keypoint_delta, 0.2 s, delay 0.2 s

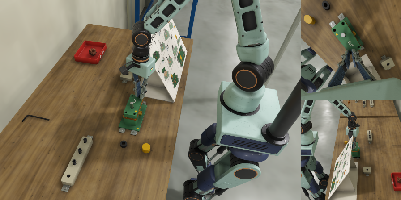R -18 719 726, -1 100 0, -85 -1 53, 10. Base. Camera 822, 3 72 69, 100 -3 0

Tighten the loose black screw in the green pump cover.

R501500500478500496523500503 B500500500
